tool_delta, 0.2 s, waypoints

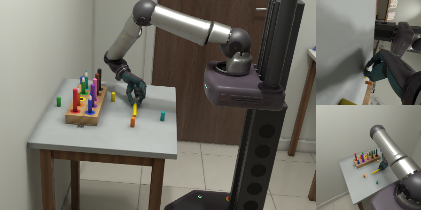R -33 771 1598, 1 61 -79, 100 0 2, 1, tips 15 34 124, 16 56 125, 6 44 71, -10 40 63, -21 39 57. Base. Camera 790, 3 44 90, 100 -8 0

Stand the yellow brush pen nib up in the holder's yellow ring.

R465494474505505505499t500504499i501496499m500500497r500500498l500500498 B500500500
